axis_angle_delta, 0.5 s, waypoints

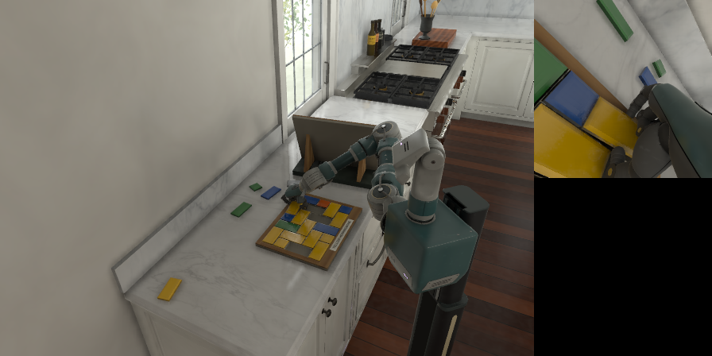R 232 -580 21, -17 -15 -97, 70 -72 -1, 26, tips 16 19 107, 16 76 107, 6 45 63, -10 43 56, -22 42 51. Base. Camera 660 753 1110, -19 -81 -55, -96 27 -6

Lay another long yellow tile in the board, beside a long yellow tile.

position: 0.0 0.1 1.2; gripper: 3.3; thumb: -0.1 -0.5 0.3; index: -0.1 0.5 0.3; middle: 0.0 0.0 0.3; ring: 0.0 -0.2 0.3; little: 0.0 -0.1 0.2
base: 0.0 0.0 0.0
